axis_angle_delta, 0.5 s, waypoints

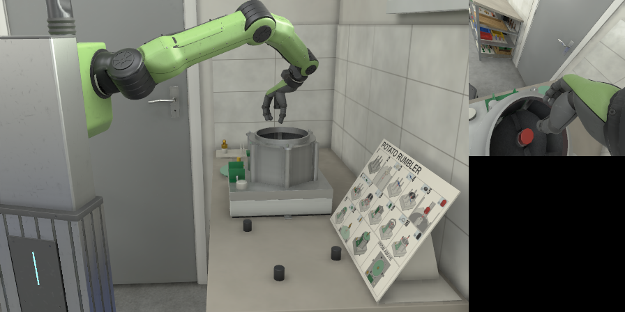R 502 -461 1050, -4 4 -100, 61 79 1, 42, tips 15 18 124, 24 75 125, 6 75 125, -10 40 66. Base. Camera -910 -687 1360, 92 24 -30, 25 -97 -2

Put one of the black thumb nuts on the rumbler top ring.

position: -0.2 -0.3 0.0; rotation: 0.21 -0.89 -0.39 0.2; gripper: 4.2; thumb: 0.0 0.0 0.0; index: 0.0 0.0 0.0; middle: 0.0 0.0 0.0; ring: 0.0 0.0 0.0
base: 0.0 0.0 -14.1
